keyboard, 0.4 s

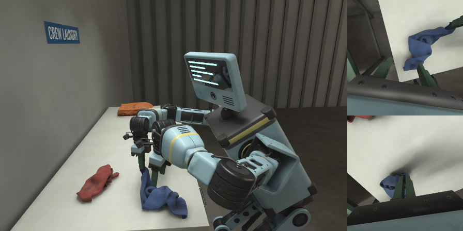R -161 554 995, -1 100 -1, 28 1 96, 5. L -68 489 790, -15 98 15, 36 -9 93, 67. Base. Camera 1489, -1 29 96, 100 2 0

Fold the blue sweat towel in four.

R> a4 r35 w19 q16 x1 L> a10 f2 w9 i2 e7 j6
